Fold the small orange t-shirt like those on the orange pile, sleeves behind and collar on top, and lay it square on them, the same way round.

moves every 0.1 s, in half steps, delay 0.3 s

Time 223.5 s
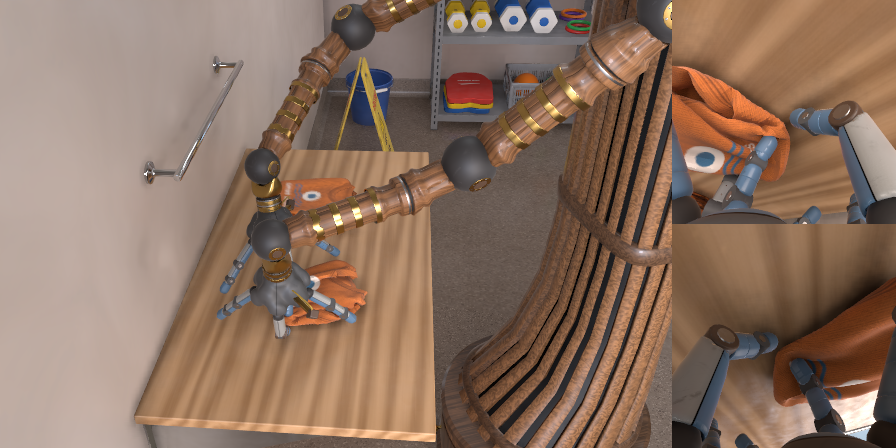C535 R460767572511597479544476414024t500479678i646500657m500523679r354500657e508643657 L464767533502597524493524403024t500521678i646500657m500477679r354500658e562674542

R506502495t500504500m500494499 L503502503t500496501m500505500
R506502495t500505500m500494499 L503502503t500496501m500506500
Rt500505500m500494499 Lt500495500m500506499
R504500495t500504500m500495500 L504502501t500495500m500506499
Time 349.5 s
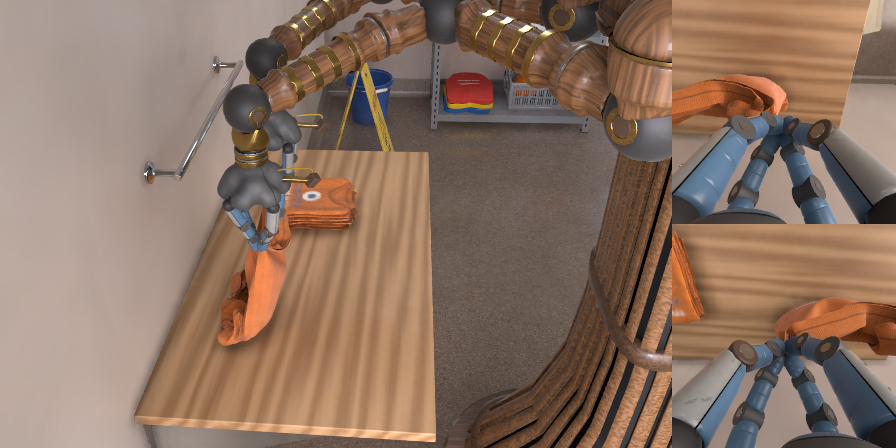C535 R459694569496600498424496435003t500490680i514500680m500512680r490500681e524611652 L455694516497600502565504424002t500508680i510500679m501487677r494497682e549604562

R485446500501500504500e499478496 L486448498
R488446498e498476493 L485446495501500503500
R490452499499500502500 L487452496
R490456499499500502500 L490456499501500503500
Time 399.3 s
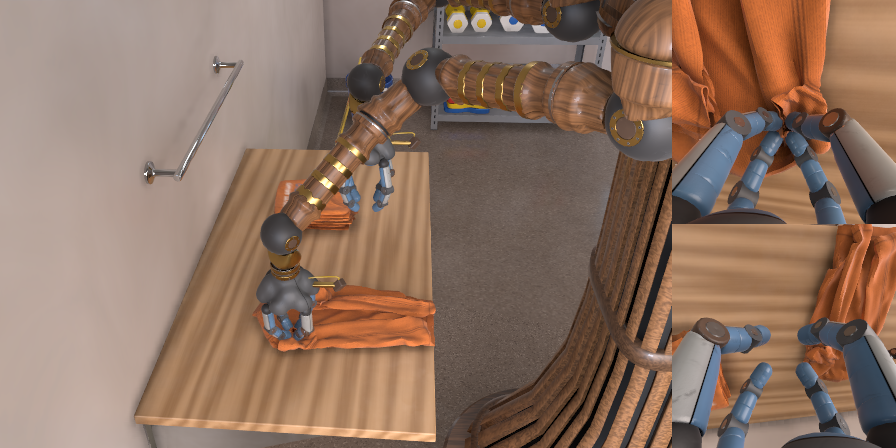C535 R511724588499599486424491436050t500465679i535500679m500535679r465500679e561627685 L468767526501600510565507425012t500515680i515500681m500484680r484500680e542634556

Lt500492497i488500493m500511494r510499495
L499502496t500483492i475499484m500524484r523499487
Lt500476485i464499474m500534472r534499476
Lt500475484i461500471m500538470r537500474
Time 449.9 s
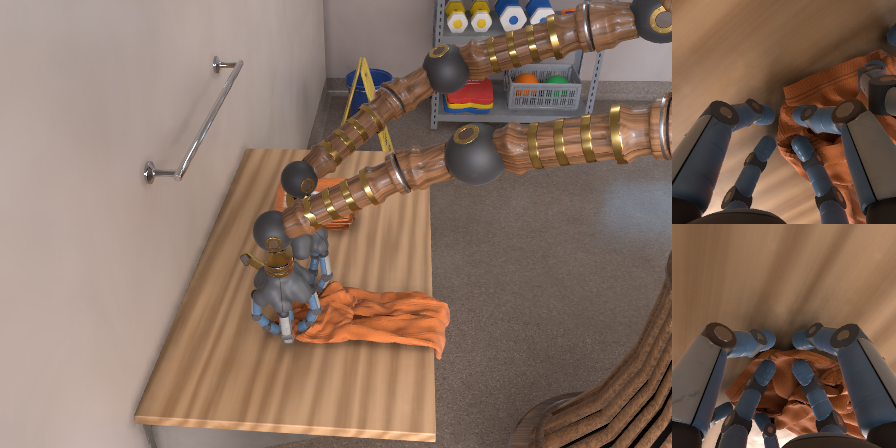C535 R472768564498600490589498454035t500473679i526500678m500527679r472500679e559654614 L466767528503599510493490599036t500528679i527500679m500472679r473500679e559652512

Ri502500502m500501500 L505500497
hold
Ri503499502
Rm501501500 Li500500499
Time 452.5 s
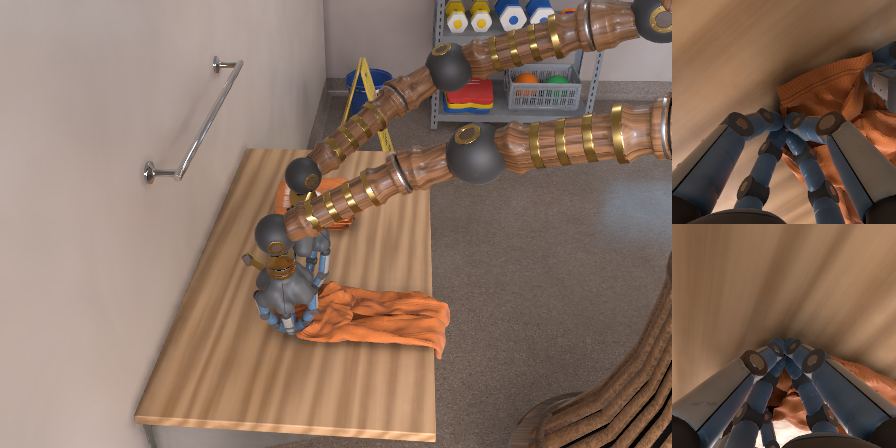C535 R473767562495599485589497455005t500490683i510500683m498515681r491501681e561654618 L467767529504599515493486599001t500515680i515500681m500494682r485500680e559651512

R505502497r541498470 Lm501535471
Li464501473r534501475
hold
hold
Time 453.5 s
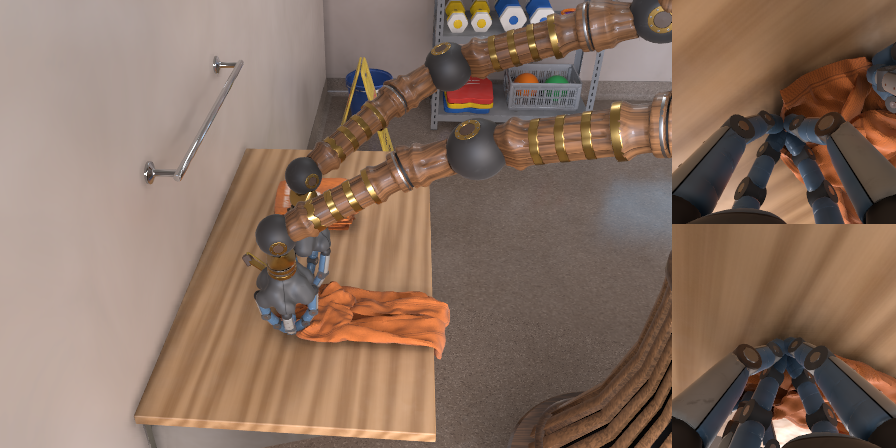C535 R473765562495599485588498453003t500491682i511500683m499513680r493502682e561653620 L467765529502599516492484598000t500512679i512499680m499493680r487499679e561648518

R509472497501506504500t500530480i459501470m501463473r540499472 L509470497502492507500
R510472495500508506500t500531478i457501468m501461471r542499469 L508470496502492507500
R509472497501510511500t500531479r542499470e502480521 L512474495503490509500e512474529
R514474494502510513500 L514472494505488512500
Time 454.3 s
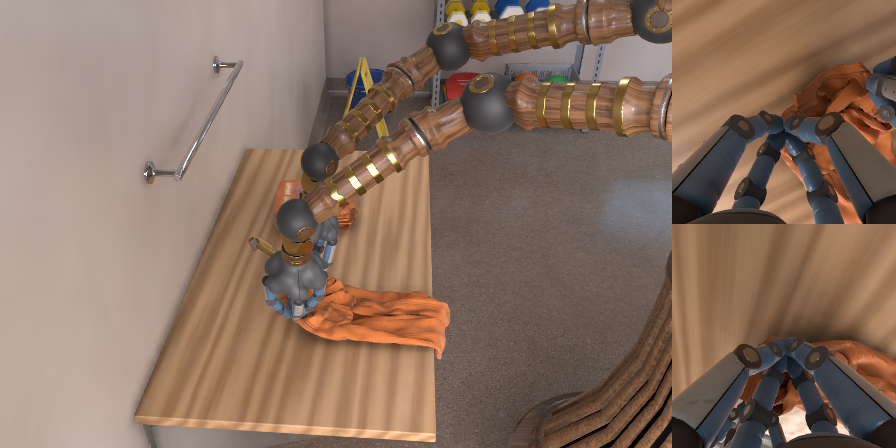C535 R476754561481597487582509443003t500491682i511499683m499513681r493502682e564645633 L470754529486597520481478596000t500512679i512499680m499493680r487499679e570634537

R517484493501508509500 L514484494502492507500
R512488495500506506500 L511490493503494505500
R508492496 L508494496
hold
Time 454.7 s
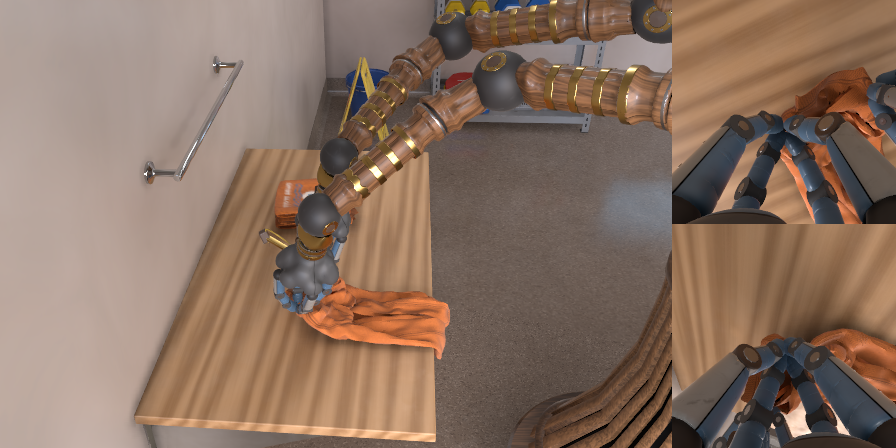C535 R479750560473596489577515437003t500491682i511499683m499513681r493502682e565642638 L473749528478595521476474594000t500512679i512499680m499493680r487499679e575629543

hold
hold
hold
hold
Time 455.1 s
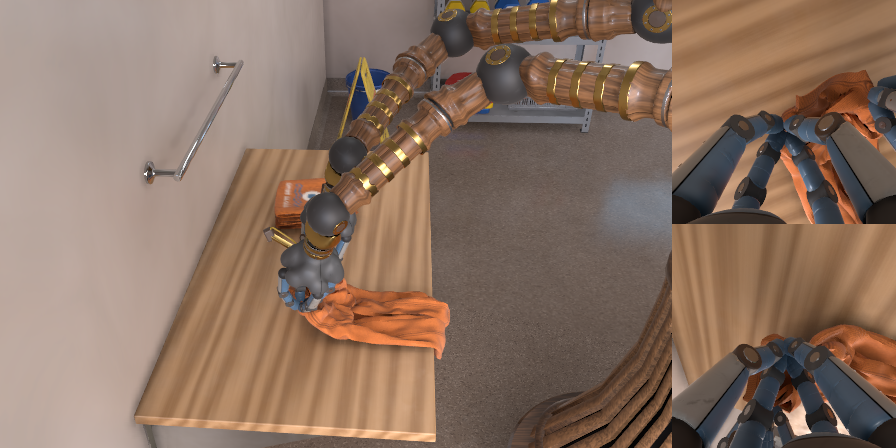C535 R480749560471595490575516436003t500491682i511499683m499513681r493502682e566642639 L474749527476595521474473593000t500512679i512499680m499493680r487499679e576628544

L500498500
hold
hold
hold
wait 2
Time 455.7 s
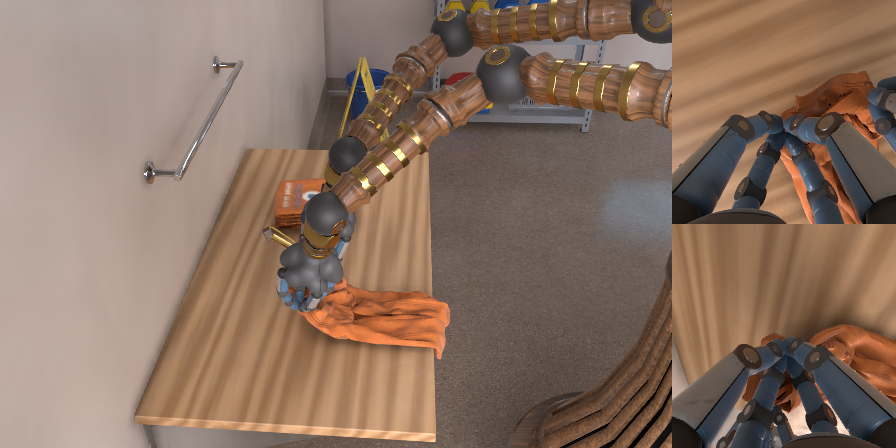C535 R480749560471595490575516436003t500491682i511499683m499513681r493502682e566642639 L474749528476595521474473593000t500512679i512498680m499493680r487499679e576628544

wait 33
R505496497501502504500 L506494495501498504500
R509490497501506509500e503496505 L508490494503496509500e503490505
R516484497500508513500e507496513 L513486493507492513500
R521482494499510516500e513504519 L519482493508490515500
R523482495500512521500e514512517 L521482492509490518500
R523482495500514521500 L521482494509488518500
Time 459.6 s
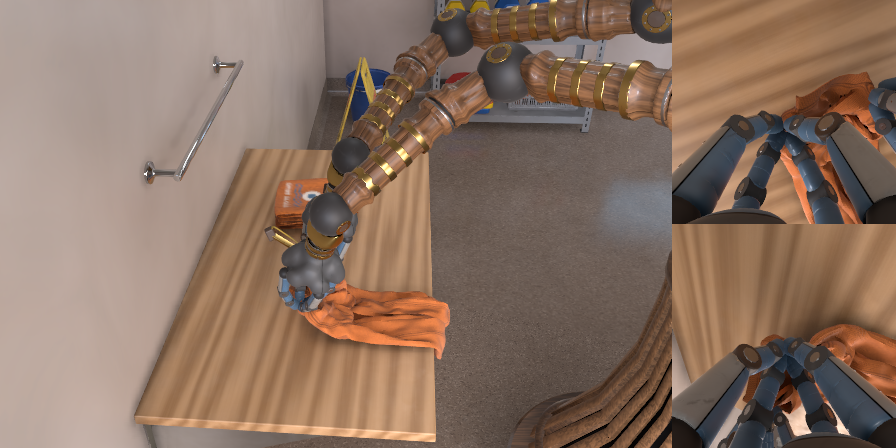C535 R481748560466594491572520434003t500491682i511499683m499513681r493502682e567641641 L474747527472593522474470592000t500512679i512498680m499493680r487499679e577625546

R523484493500512521500 L521486492509488518500
R523488495499512523500 L519486491511490518500
R523488495497512522500 L522488490511490518500
R523488495497510522500 L524490491510490520500
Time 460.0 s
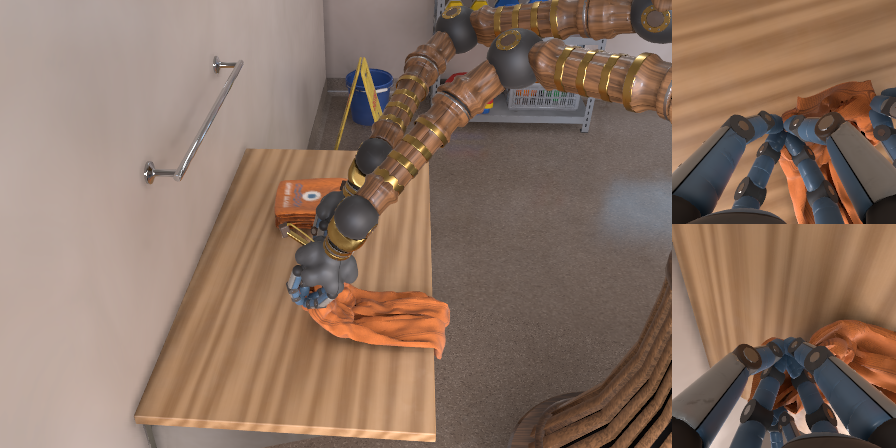C535 R485744559452588494562529427003t500491682i511499683m499513681r493502682e571644646 L478744526458587525470461587000t500512679i512498680m499493680r487499679e584623552

R523490495497510522500 L523490493510492520500
R523490495498510520500 L523492495511492518500
R518494495499508516500 L518494495508494513500
R512496495500506513500 L513496493505496510500
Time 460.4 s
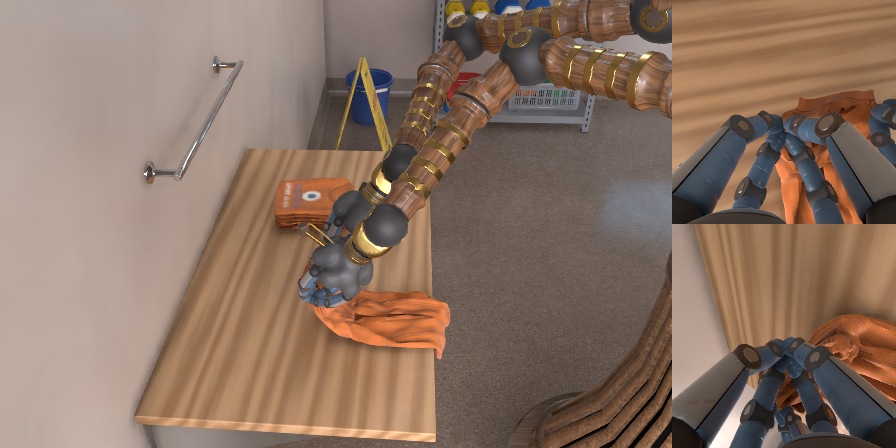C535 R489741559438579497551537422003t500491682i511499683m499513681r493502682e577652649 L482741525444578528471450581000t500512679i512498680m499493680r487499679e591626557

R508498496 L508496496
hold
R501498498
hold
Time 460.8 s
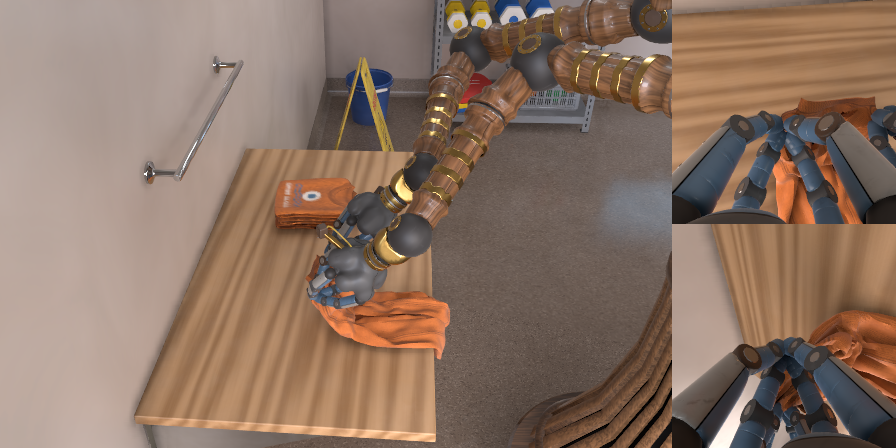C535 R492740558430572499543541419003t500491681i511499683m499513681r493502682e580657650 L485739524437571529472443578000t500512679i512498680m499493680r487499679e595630559

hold
R503498499
hold
L501498498502500501500
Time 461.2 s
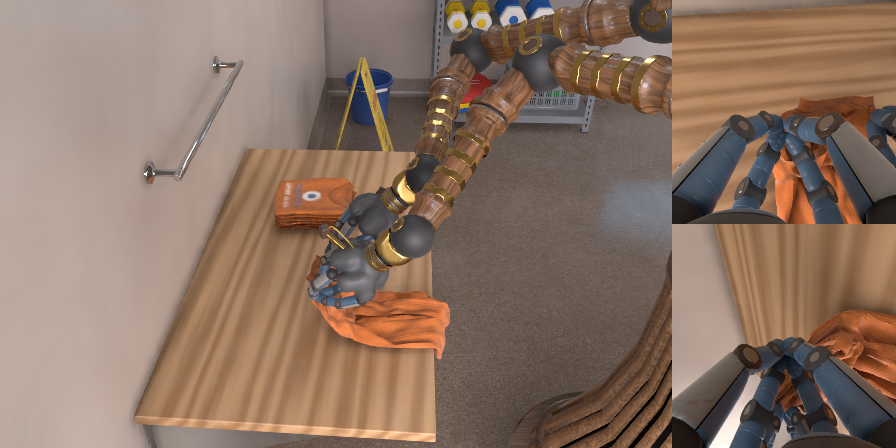C535 R492740558430571500542541419003t500491681i511499683m499513681r493502682e579657650 L485739524436571529472443578000t500512679i512498680m499493680r487499679e595630559

B493500500
B480501500
B465501500
B454501499
L511492497 B447501499
B446502499
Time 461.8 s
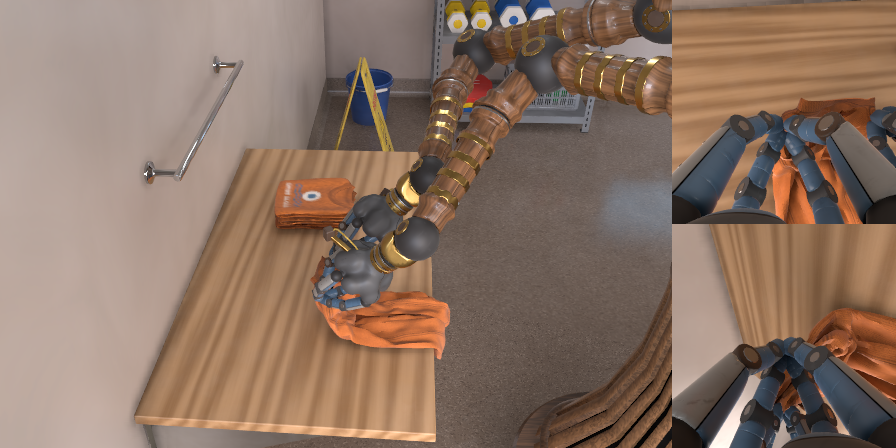C535 R501740558430572500543541419003t500491681i511499683m499513681r493502682e588657649 L494740523437571530472443577000t500512679i512498680m499493680r487499679e603629558

B451502499
B462501499
B477500500
hold
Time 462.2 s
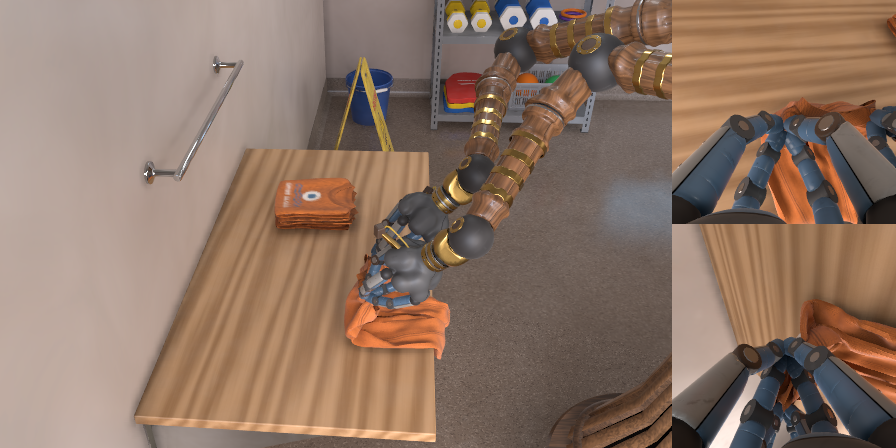C535 R526739556430571500542541419003t500491681i511499683m499513681r493502682e610657647 L518739522436571530473443577000t500512679i512498680m499493680r487499679e626630556

hold
hold
hold
hold
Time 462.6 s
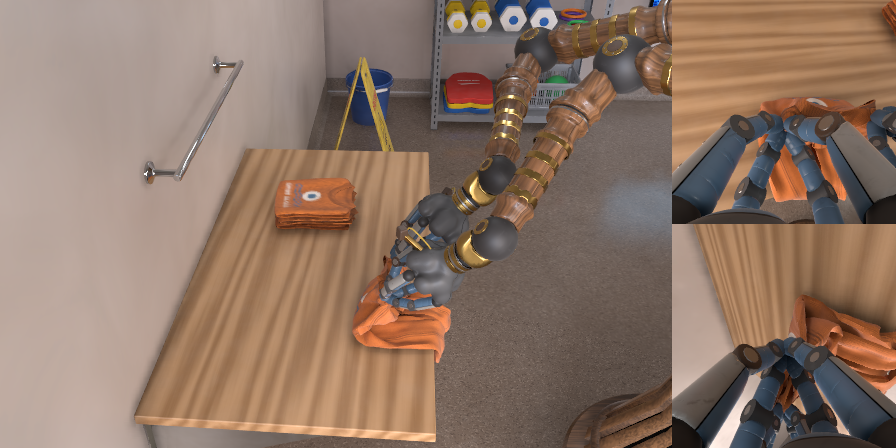C535 R528740556430572500542541419003t500491681i511499683m499513681r493502682e616657647 L520740522436571530473443577000t500512679i512498680m500493680r487499679e631630556

hold
hold
hold
hold
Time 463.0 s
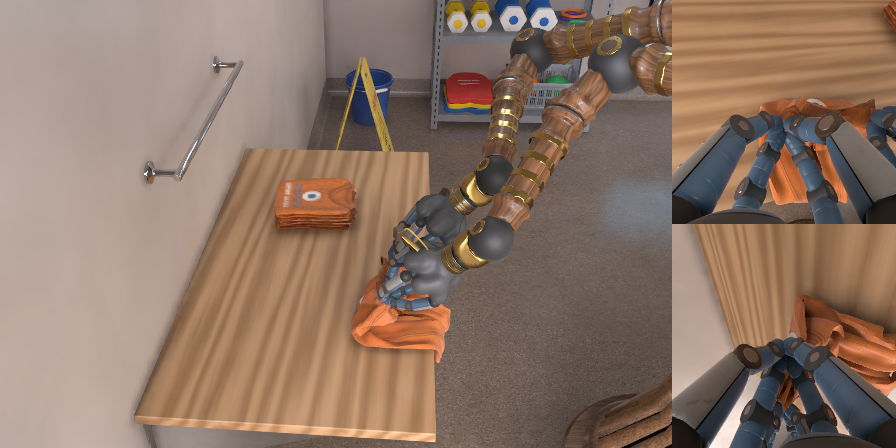C535 R529739556430571500542541419003t500491681i511499683m499513681r493502682e616657647 L521739522436571530473443577000t500512679i512498680m499493680r487499679e631630556

hold
hold
hold
hold
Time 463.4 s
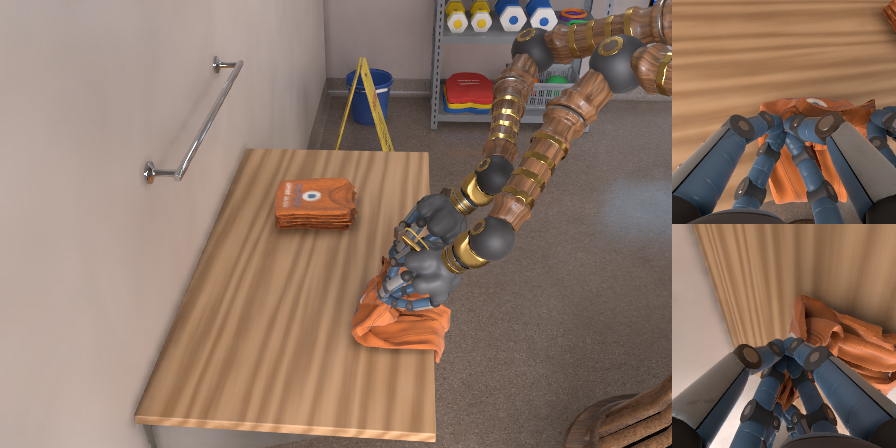C535 R528740556430572500542541419003t500491681i511499683m499513681r493502682e616657647 L521740522436571530473443577000t500512679i512498680m499493680r487499679e631630556

hold
hold
hold
hold
hold
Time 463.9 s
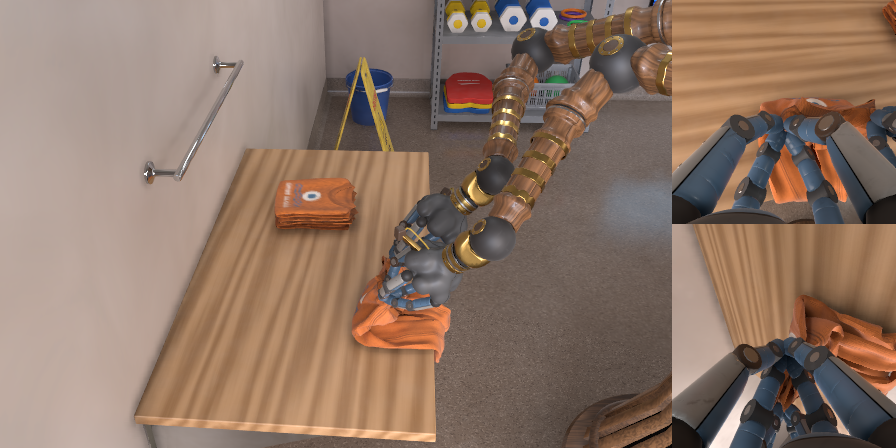C535 R528740556430571500542541419003t500491681i511499683m499513681r493502682e616657647 L521739522436571530473443577000t500512679i512498680m499493680r487499679e631630556

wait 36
R507500498501500503500 L507500498501500503500
R511502497503500505500 L511502497501500504500
R516504495501500509500 L516506495501498509500
R521506494503500511500 L521508494503498511500
R527510494504498514500 L525512495502498513500
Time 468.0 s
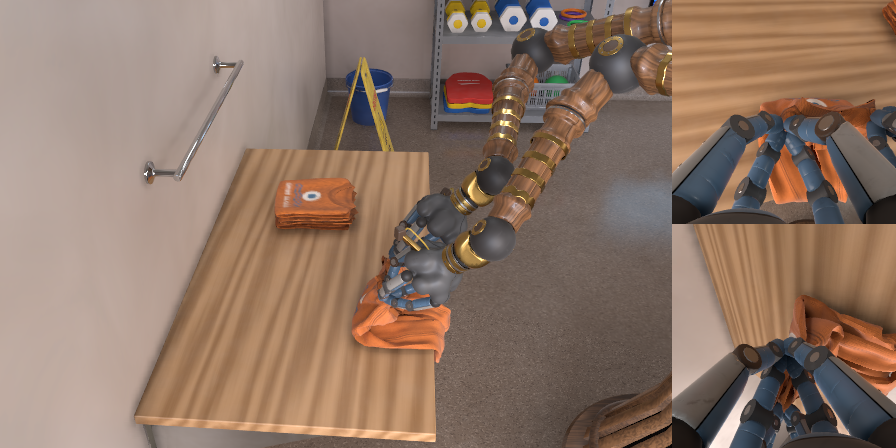C535 R529740556429571500542542419003t500491681i511499683m499513681r493502682e617658647 L521740522436570530473442577000t500512679i512498680m499493680r487499679e633631557

R529514494503498516500 L526514496502498515500
R529516494505500516500 L529516494503496518500
R530516493505500518500 L527518494502496520500
R530518493505500518500 L526520496503498518500
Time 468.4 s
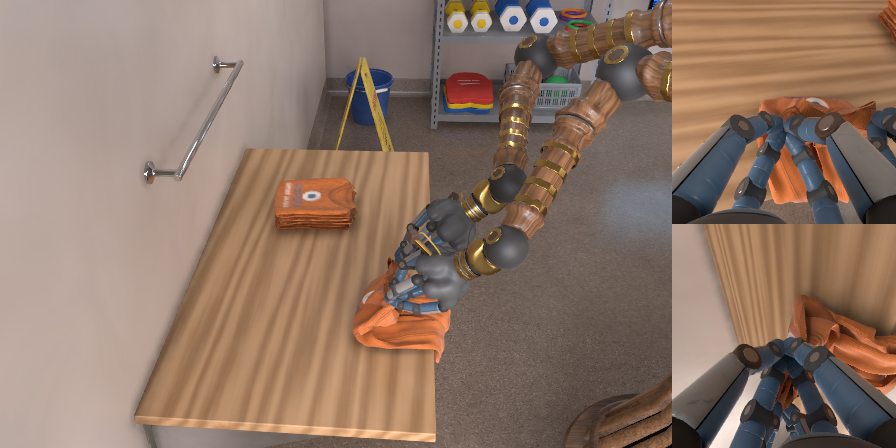C535 R534742555422563501538548421003t500491681i511499683m499513681r493502682e620664647 L526742521429563530478439576000t500512679i512498680m499493680r487499679e639639559

R529520494505500516500 L525520495503498518500
R527520494503500516500 L523520493503498518500
R527520494503500516500 L525522495503498516500
R525520495503500516500 L523522495503496516500
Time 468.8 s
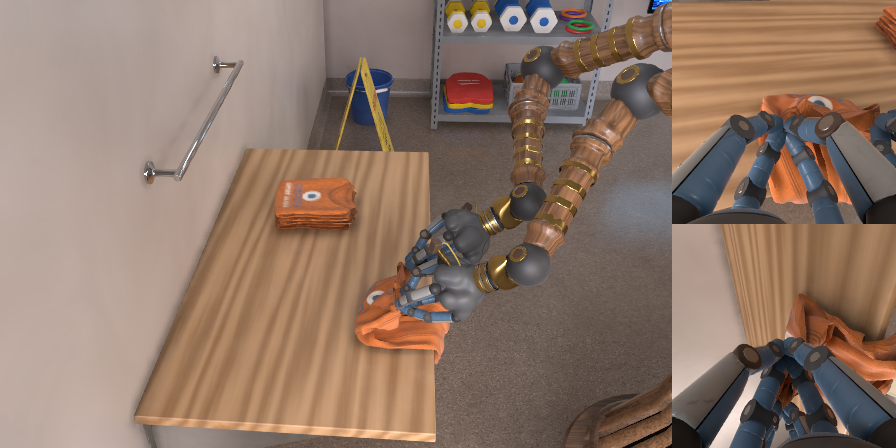C535 R539746554415553503532555423003t500491681i510499683m499513681r493502682e624671646 L531746520420553530485435575000t500512679i512498680m500493680r487499679e649650560

R525522495503500516500 L522524496503496516500
R525524495503500516500 L522524496503498516500
R523524493503500516500 L520524496502498515500
R522524496504500514500 L518522497502498515500
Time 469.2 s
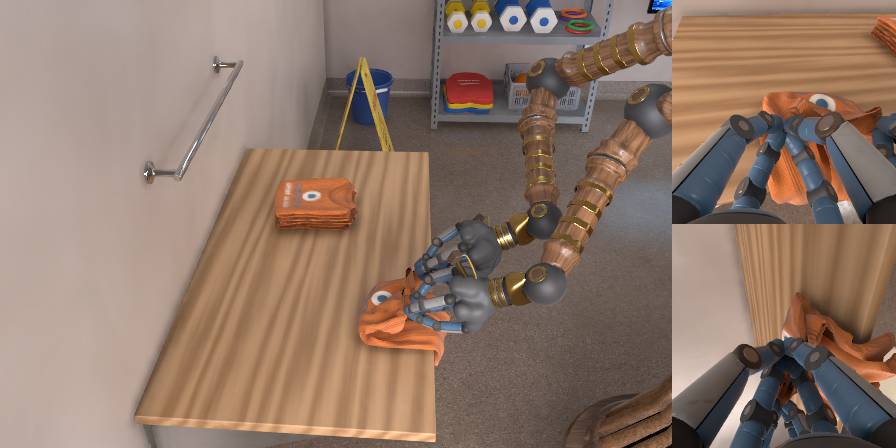C535 R544750554410544504526559424003t500491681i510500683m499513681r493502682e628678644 L535750520415544529490432573000t500512679i512498680m500493680r487499679e657660558

R522526496503498511500 L520522498502498513500e537548482
R520526498503498511500 L518522497502498513500e542552480
R520524496503498511500 L518520497503498511500e538548478
R518520495503500509500 L515518498503498509500
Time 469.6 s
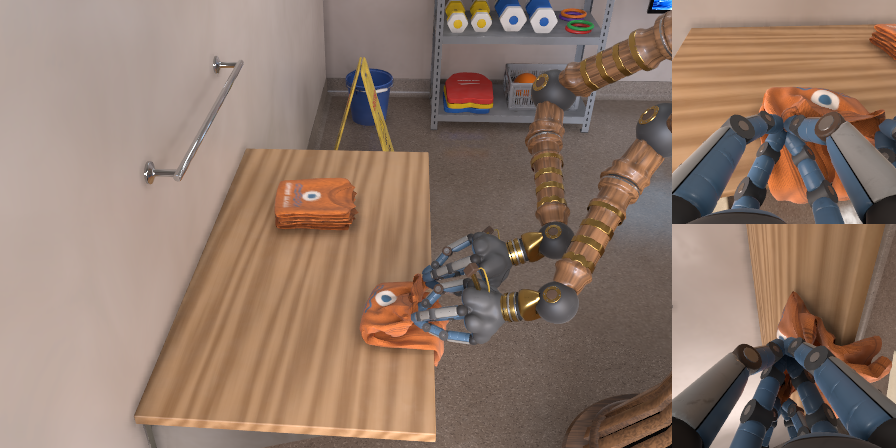C535 R548755553406534504520563425003t500491681i510500683m499513681r493502682e631684640 L539755519410534528496431572000t500512679i512498680m500493680r487499679e665670556

R514516496501500509500 L511516497501498509500
R509514497 L509512499500500506500
R506510500501500504500 L506506495501500504500
L503502497
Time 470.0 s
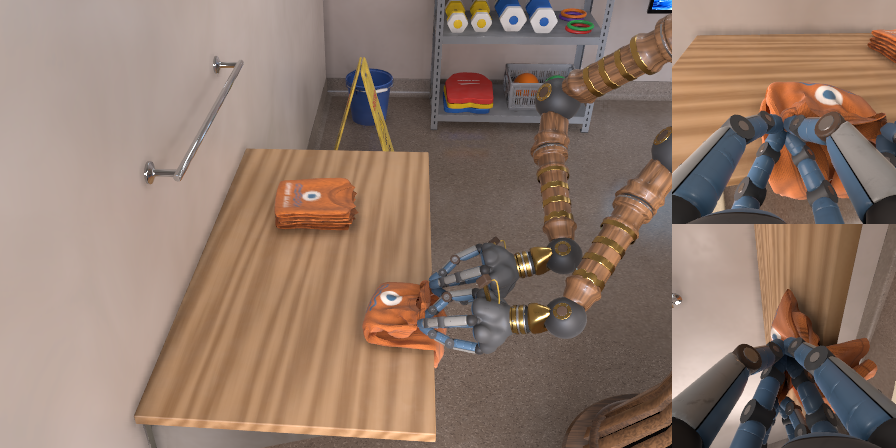C535 R552760552403526503515566426003t500491681i510500683m499513681r493502682e633688637 L542760519407526527501429571000t500512679i512498680m500493680r487499679e671678552

L503500499
hold
hold
hold
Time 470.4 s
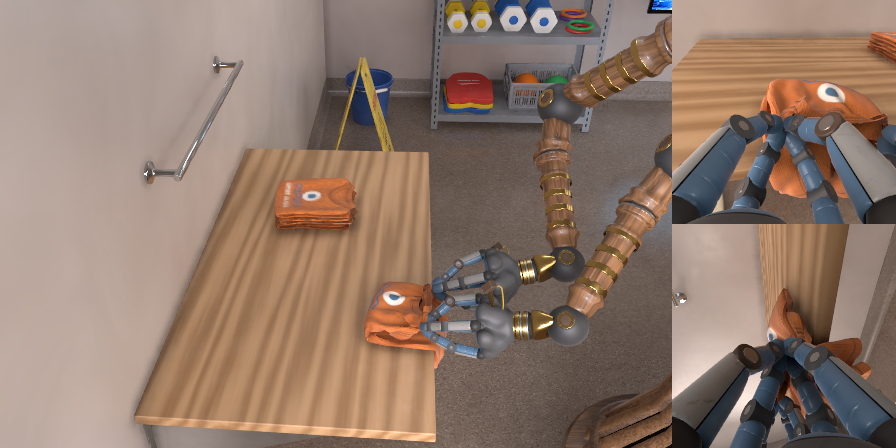C535 R553762553403524503514567427003t500491681i510500683m499513681r493502682e633689636 L543761519407524527502429570000t500512679i512498680m500493680r487499679e671679551

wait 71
R503496499 L505494497
R503494499501498503500 L507490498499498502500
R503490499 L511484499
R503488497501496503500 L513482498501496504500
R505490497501496504500 L516486497501496504500
